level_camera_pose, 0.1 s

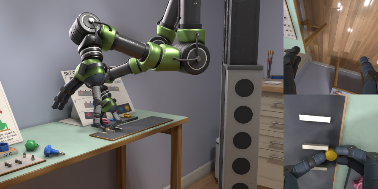R -157 434 1649, 0 100 0, -89 0 46, 17, tips 0 -18 129, 12 16 131, -12 16 131. L -176 207 970, -33 93 -13, 79 20 -58, 126, tips 0 75 145, 12 -74 147, -12 -74 147. Base. Camera 1264, 0 16 99, 100 0 0
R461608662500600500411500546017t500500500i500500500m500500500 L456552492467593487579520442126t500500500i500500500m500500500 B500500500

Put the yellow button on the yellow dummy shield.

R461605663500600500411500546002t500504498i500497499m500497498 L456552492467593487579519442126
